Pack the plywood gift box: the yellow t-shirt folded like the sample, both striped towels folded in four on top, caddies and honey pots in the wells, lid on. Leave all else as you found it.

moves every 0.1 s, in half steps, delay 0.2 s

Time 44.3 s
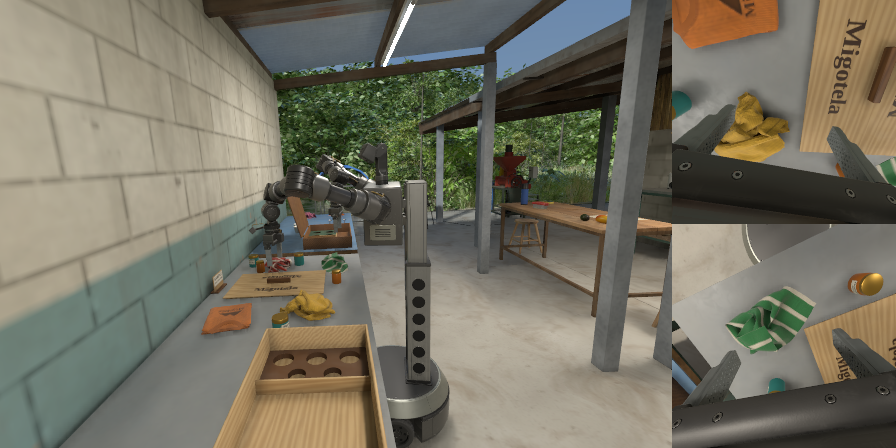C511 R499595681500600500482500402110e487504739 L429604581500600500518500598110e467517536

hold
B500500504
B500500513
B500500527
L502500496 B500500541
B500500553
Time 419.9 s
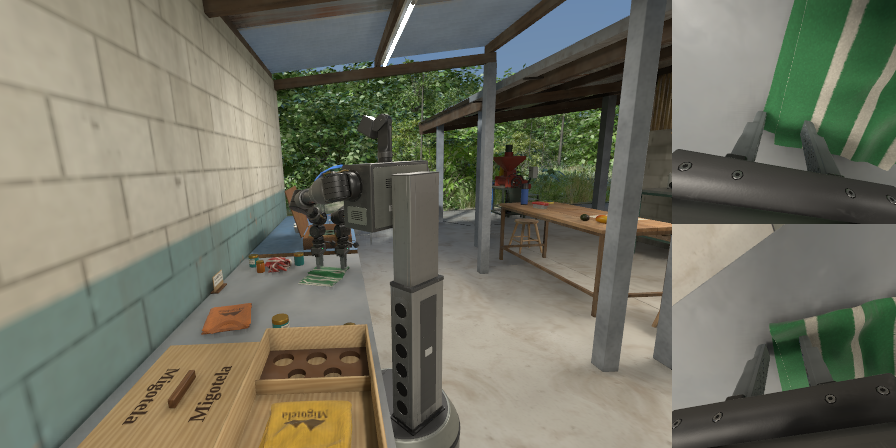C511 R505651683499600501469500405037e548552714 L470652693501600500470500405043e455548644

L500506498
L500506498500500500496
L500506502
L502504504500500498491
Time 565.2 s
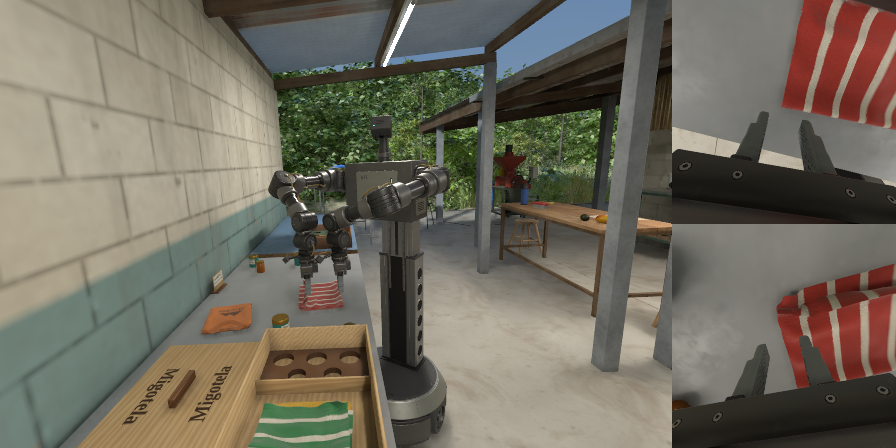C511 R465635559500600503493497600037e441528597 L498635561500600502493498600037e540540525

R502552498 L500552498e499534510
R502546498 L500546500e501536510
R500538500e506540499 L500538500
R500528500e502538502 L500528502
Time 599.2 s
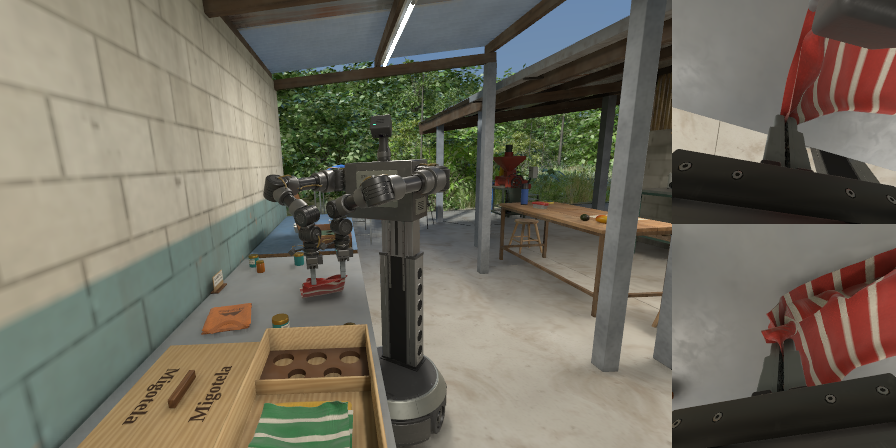C511 R470625572502600498493502600003e430524609 L502619573498600498493502600002e534525530

R498434516496500498500 L500434524e489426527
R500434516496500498500 L500432522496500502500e494418526
R500432516496500496500 L500432518496500502500
R498430516 L498430516496500502500
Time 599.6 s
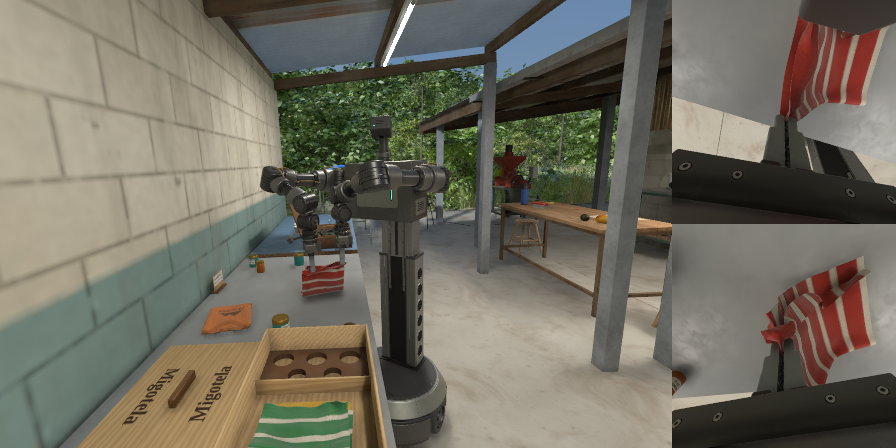C511 R470613576504600496493504600003e427514614 L502607578496600496493504600002e532510535

R499430512496500498500 L499430514496500502500e504436522
R499432512496500498500 L499430512496500502500e509418529
R499432510496500496500 L501432510496500502500e513420527
R499430510496500496500 L501430508496500502500e516432522
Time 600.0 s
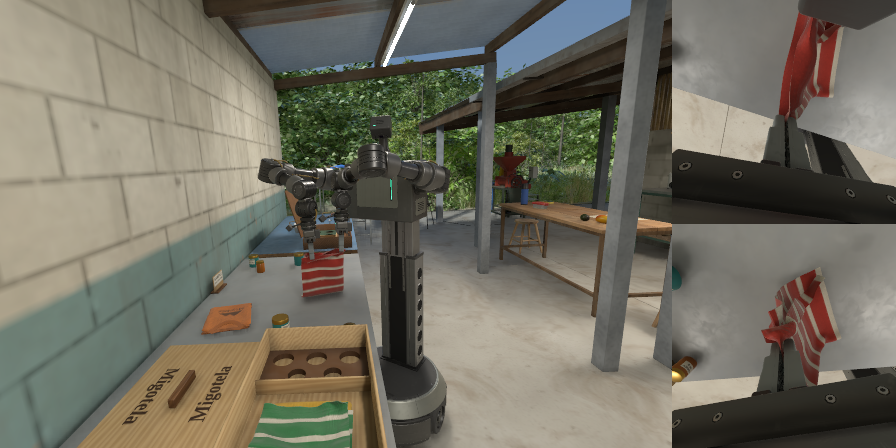C511 R470599578506600494493507600003e425504621 L501593581495600492493507599002e533497539

R500428502496500498500 L500430504496500502500e519442514
R500430496496500500500 L500430496496500502500
R501430490496500500500 L501430492494500501500e527440515
R503428490494500497500 L503428490e534426523
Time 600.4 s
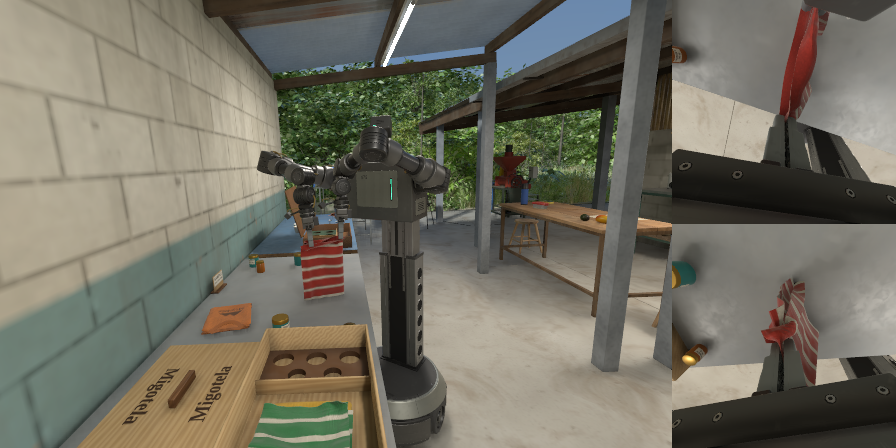C511 R470586580508599491493509599003e424495627 L501580582494599490493510599002e537485543

R503428490 L501428490494500499500e538426526
R501428492494500497500 L501428490494500499500e536438520
R501430490 L501430492494500499500e533450515
R501432490494500499500 L501432490496500502500
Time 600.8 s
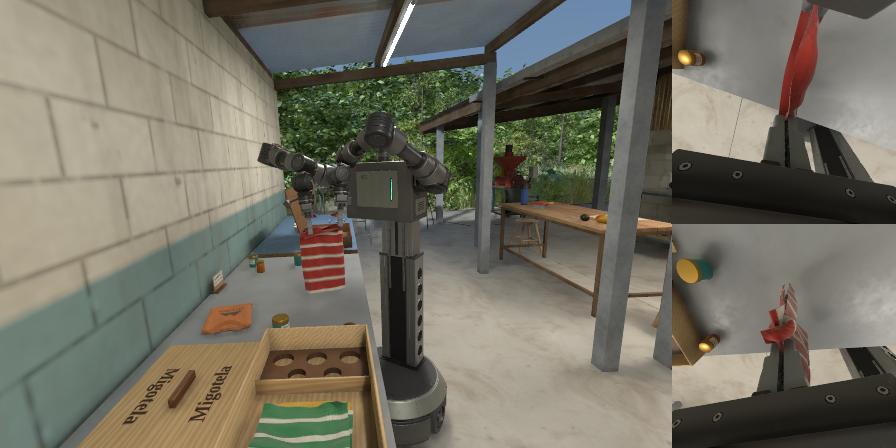C511 R470574578509599488493512599003e425489631 L502567580493599487493513599002e542474546

R501440490 L501440490496500502500
R501448492496500500500 L501448490
R501460494 L501462494496500500500e521470516
R500474496 L500474498e518474518
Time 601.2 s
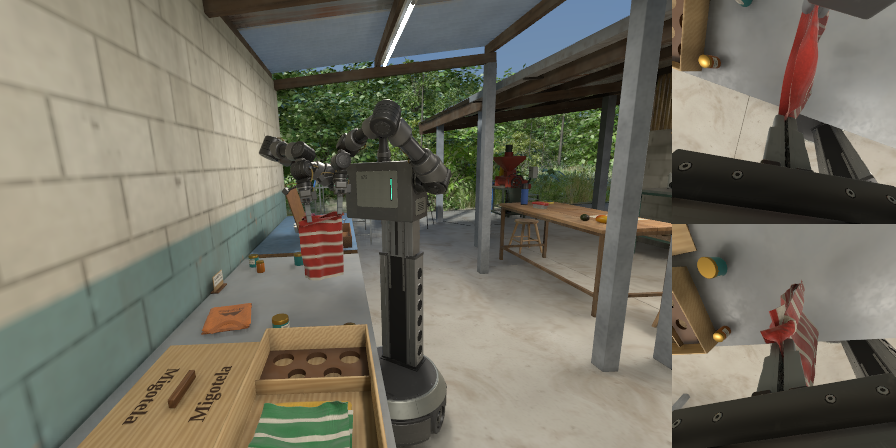C511 R470560576509598485493516599003e427481636 L502553579492598483493516598002e549464549

R500486498498500500500 L500486500e511482515
L500494498
hold
hold
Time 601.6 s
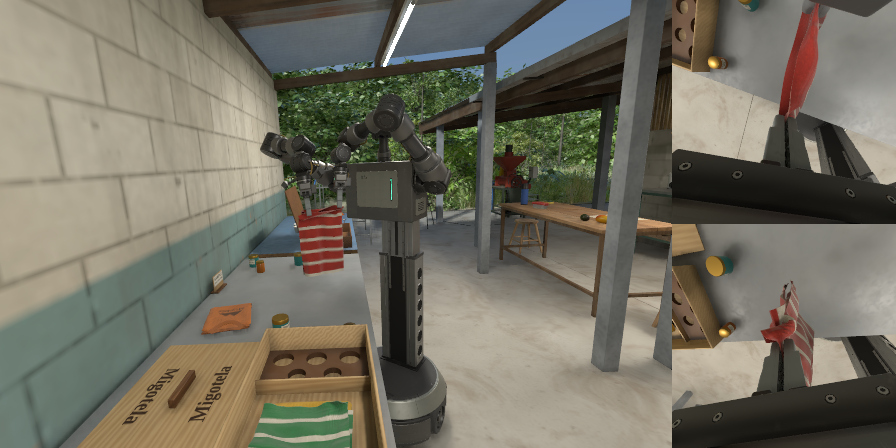C511 R470555576510598484493517598003e428479637 L502548578492598482493518598002e551460551

hold
hold
hold
hold
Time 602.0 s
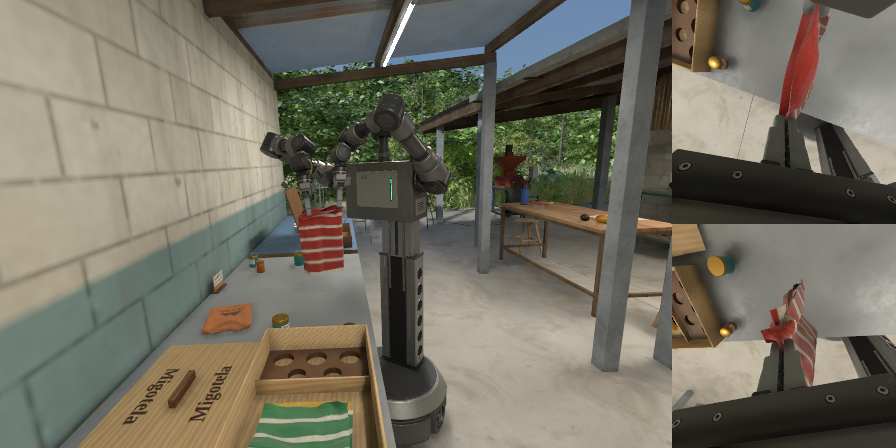C511 R470555575510598483493517598003e428479637 L502548578492598482493518598002e551460551

hold
hold
R500500500
hold
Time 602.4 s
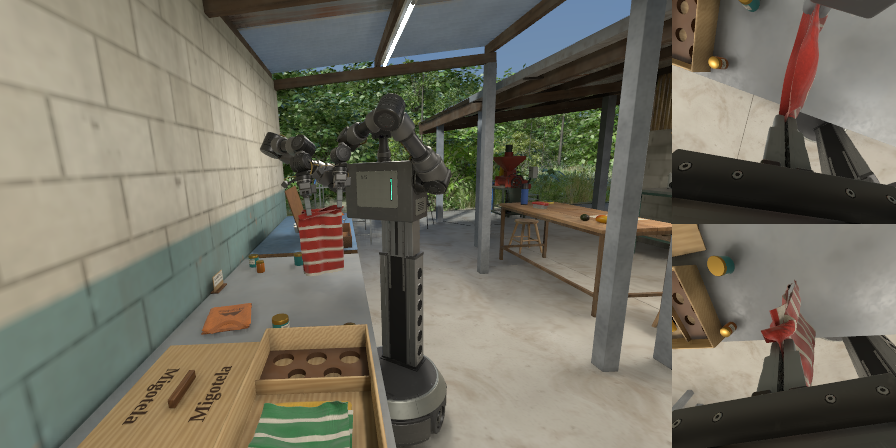C511 R470555575510598483493517598003e428479637 L502548578492598482493518598002e551460551

hold
hold
hold
hold
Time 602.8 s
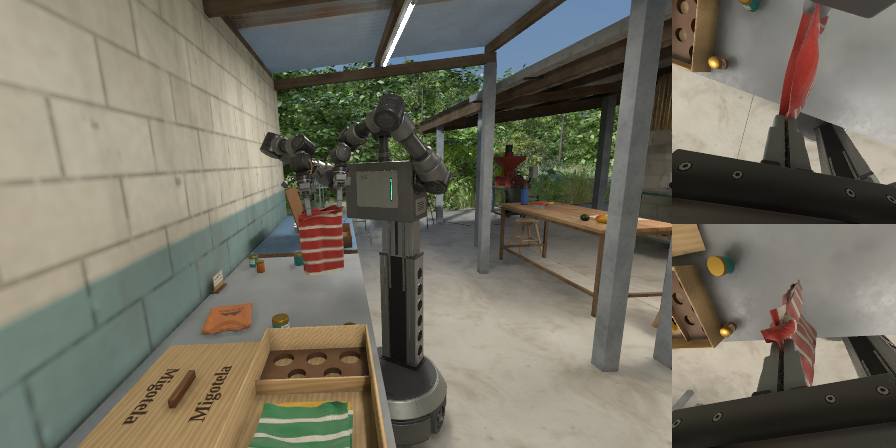C511 R470555576510598483493517598003e428479637 L502548578492598482493518598002e551460551

hold
hold
hold
hold
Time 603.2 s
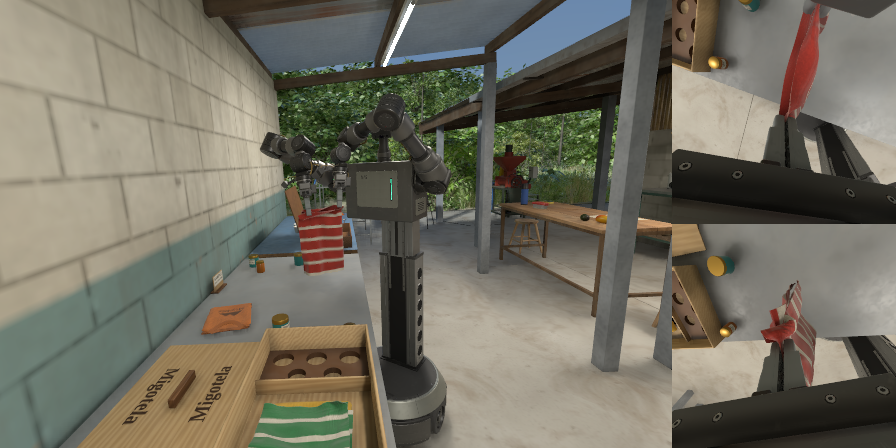C511 R470555575510598483493517598003e428479637 L502548578492598482493518598002e551460551

hold
hold
hold
hold
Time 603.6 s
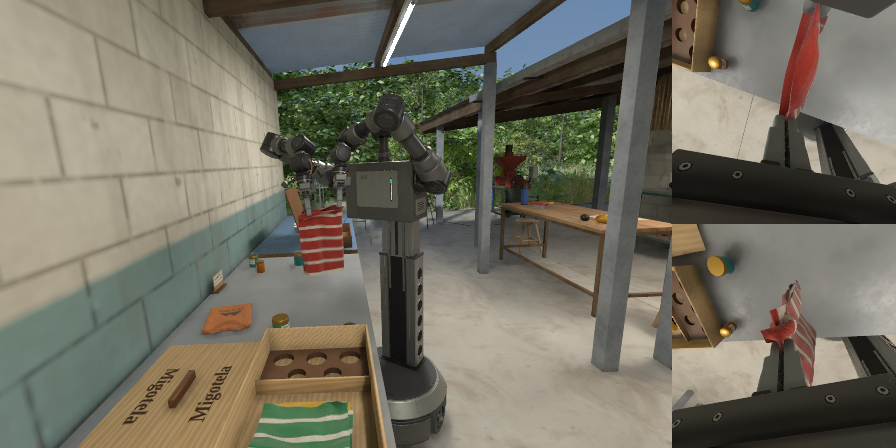C511 R470555575510598483493517598003e428479637 L502548578492598482493518598002e551460551

hold
hold
B500500507
B500500518
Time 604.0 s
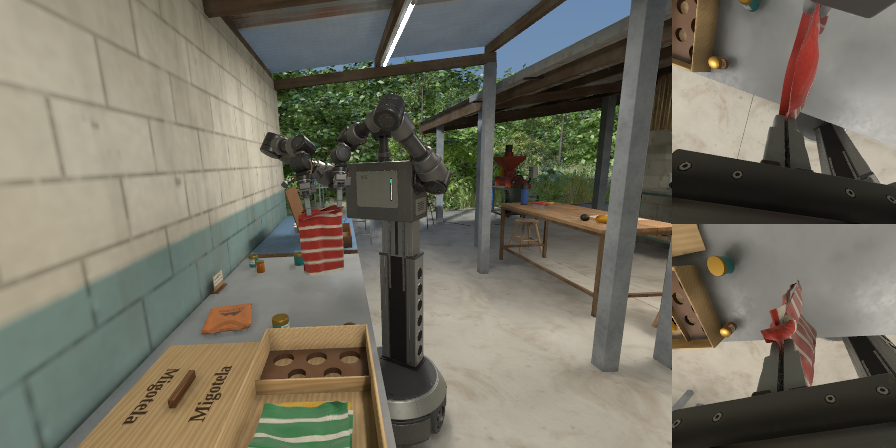C511 R470555575510598483493517598003e428479637 L502548578492598482493518598002e551460551

R502500498 B500500533
B500500545
L504500496 B500500556
R504500496500498500500 L504500496 B500500565
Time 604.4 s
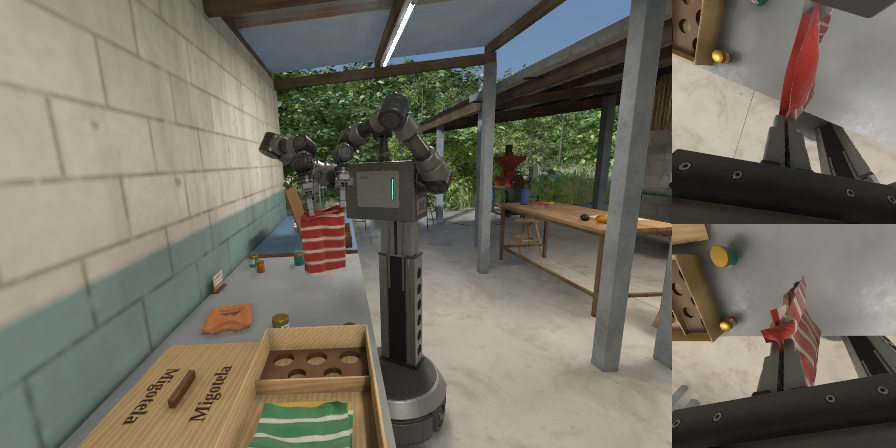C511 R476555568511598484485517597003e429479625 L507548573494598481485518597002e559460550

B500500571
B500500576
B500500579
B500500577
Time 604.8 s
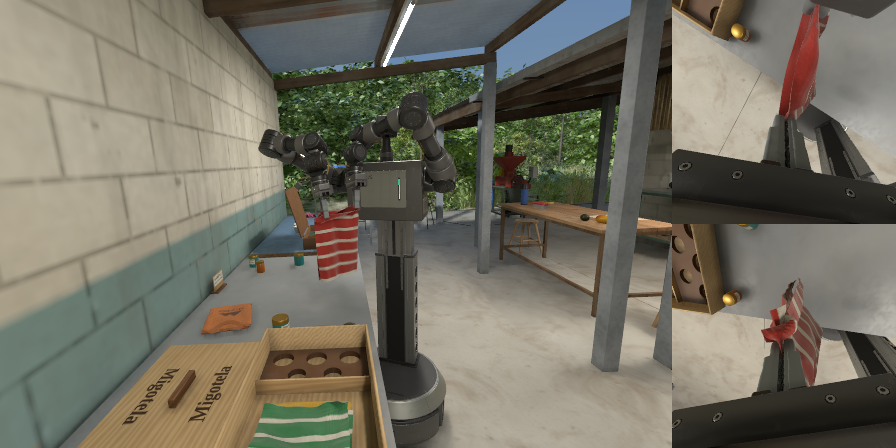C511 R494555551514598487465517592003e435479598 L523549562498598480465518592002e578460551

R502498500 B500500575
B500500571
B501500562
B501500553
